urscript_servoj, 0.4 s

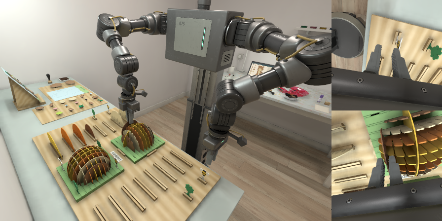R joints 90 3 -122 90 -58 0 -3, 493 -61 124, 0 0 -100, 0 100 0, 11. L joints 90 52 -124 113 -58 -12 57, 420 369 118, 0 0 -100, 100 0 0, 22. Torso joints 910. Base. Camera 913 555 613, -65 -58 -50, -69 72 5
servoj([1.5745, 0.0604, -2.1219, 1.5691, -1.0191, 0.0058, -0.0601]) # right
rq_move(231) # right
servoj([1.5711, 0.9059, -2.1630, 1.9676, -1.0145, -0.2162, 0.9951]) # left
rq_move(205) # left
set_torso([0.910])
set_base([0.000, 0.000, 0.0000])

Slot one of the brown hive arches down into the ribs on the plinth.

servoj([1.5853, 0.0630, -2.1160, 1.5799, -1.0252, 0.0103, -0.0555]) # right
rq_move(217) # right
set_base([0.000, 0.000, 0.0005])
